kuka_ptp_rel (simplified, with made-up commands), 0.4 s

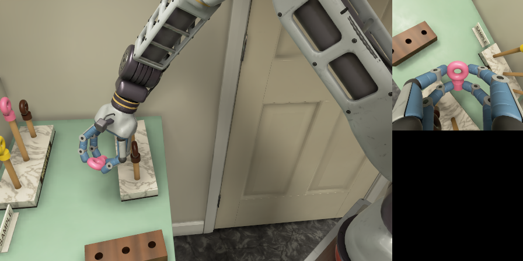R joints -12 44 101 51 37 -58, 809 238 157, 6 49 -87, 88 39 28, 34, tips 19 -25 145, 18 26 146, -18 15 144, -18 -14 144. Torso joints 501. Base. Camera 261 481 758, 52 -54 -66, -68 -73 6

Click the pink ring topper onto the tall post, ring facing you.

PTP_REL {A1 10.22, A2 0.97, A3 1.77, A4 21.03, A5 14.82, A6 -10.26}
GRIP(19.8)
SET_index({index_x 0.0, index_y 0.2, index_z -1.1})
